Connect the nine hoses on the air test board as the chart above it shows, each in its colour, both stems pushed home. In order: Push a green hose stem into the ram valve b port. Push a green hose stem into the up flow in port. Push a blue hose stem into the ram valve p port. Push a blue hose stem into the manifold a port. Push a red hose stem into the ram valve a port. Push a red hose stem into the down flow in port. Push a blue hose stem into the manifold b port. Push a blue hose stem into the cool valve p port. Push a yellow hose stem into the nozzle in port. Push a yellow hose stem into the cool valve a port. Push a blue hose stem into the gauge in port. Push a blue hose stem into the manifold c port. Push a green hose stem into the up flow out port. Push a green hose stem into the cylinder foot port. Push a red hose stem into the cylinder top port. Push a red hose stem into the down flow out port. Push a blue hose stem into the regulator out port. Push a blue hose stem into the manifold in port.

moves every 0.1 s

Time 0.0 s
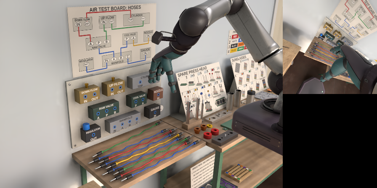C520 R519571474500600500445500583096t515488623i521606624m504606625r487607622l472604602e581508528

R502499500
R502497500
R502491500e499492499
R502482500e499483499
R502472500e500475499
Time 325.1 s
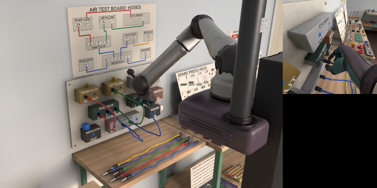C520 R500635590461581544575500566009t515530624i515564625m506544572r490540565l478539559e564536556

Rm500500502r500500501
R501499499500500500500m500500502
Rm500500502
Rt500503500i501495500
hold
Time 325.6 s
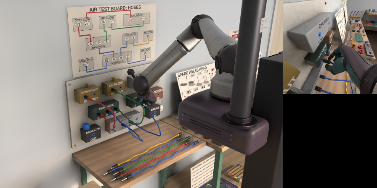C520 R500635590461581544575500567007t515531624i516562626m506544574r490540566l478539559e565536556

Rt500503501i501495500
Rt500503501i500498500
Rt500504500i500500499
Rt500503499i500496499
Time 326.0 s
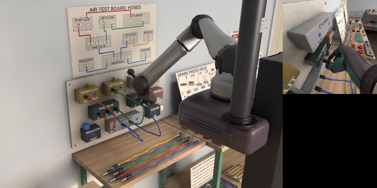C520 R500635590461581544575500567004t515534625i516561626m506544574r490540566l478539559e565536556

Rt502517494i503481493m500500498r500500498l501500499
Rt503529486i506468485m500500497r500500497l501500497
Rt505536481i508463479m500500497
Rm500500497r500500497l501500497
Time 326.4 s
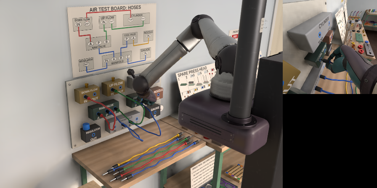C520 R500635590461581544575500567000t516536624i516559625m506544571r490540563l479539557e564536556

Rt504535482m500500497r500500497l501500498
Rm500500497l501501498
Rm500500497r500500497l500500498
R498499501
R496498503m500500497r500501497l500500498
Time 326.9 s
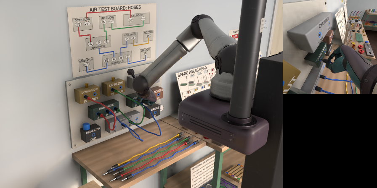C520 R500635590461581544575500566000t515536624i516559625m506544568r490540559l479540554e564536556

R494498505
R491497507
R489498509i508463479m500500497r500501498l500501499e495504500
R488498511e497507501
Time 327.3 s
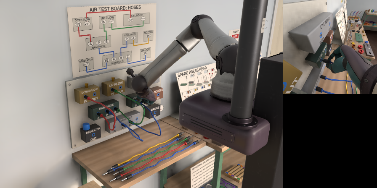C520 R499635591461581544575500566000t514536624i516559625m507544565r490541558l479540553e563536555

R487498512e497507501
R488498512i508463479m500501499r500502499l500501499e495503500
Re496503500
R494499505
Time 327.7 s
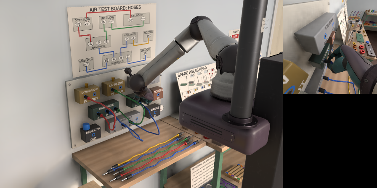C520 R497635593462581544575500566000t510537623i516560626m507545563r490543556l478542551e563537556

hold
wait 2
R495499503t507528487i506469485
R496499502t503511496i502487496
R497499501t500499500i500501500
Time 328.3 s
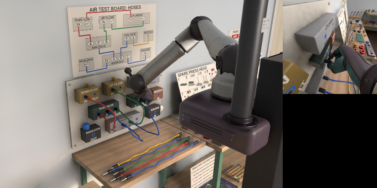C520 R497635593462581544575500566001t510537623i515561626m507545563r490543556l478542551e563537556

R499498499t501497500i500503500
R503494495t501495500i500504499
R508487490t503493501i500503499m500501503r500499502l500499501
R514480485500499500500t503495501m500499506r500498506l501498505
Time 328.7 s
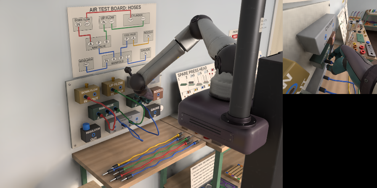C520 R497634593461581544575500566008t511532623i515565625m507545563r490543556l478541551e564536556

R518475483499498498500t504497501i499500500m500497506r500498504l500499504
R521477486496493496500i500499500m500498506r500497504l501498504
R524480492493489493500m499501504r500499505l500499504
R525486497490484490500m499501504l501499504
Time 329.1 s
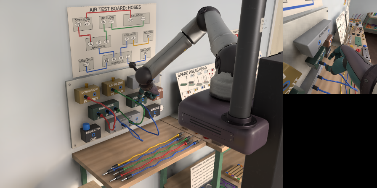C520 R503626588462584538570500572011t515529624i515565625m506544571r490540563l478539557e570528554

R526490501489482488500i500499500
R525494502489481486500m500500502r500500502
R524497503490480486500m500500502
R523501503490480485500e519483492
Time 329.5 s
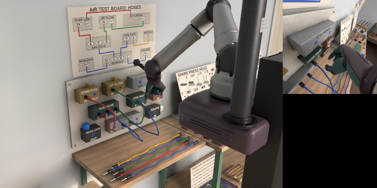C520 R511625589469593521554500584010t515529624i515565625m506544574r490540566l479539559e578519551

R522504503491480485500e515487493
R521507503492480484500e510491495
R520510502493480484500
R519512502494480483500
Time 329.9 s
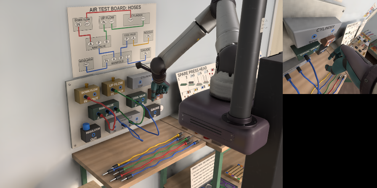C520 R518628589482598507535500594010t515529624i515565625m506544574r490540566l479539559e582515549

R518514501494480483500
R517517501495480483500
R517519501496480483500
R517520500498480483500
